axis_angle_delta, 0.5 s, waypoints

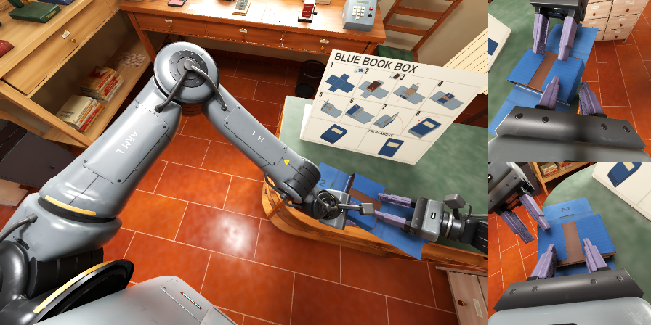R 514 -269 891, 4 80 -59, 100 -5 0, 51. L 446 -203 885, 36 -71 -61, -93 -24 -27, 40. Base. Camera 212 32 1419, 36 22 -91, 52 -85 0

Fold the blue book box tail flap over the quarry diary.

right position: -0.1 0.0 -0.5
left position: -0.1 0.0 -0.1
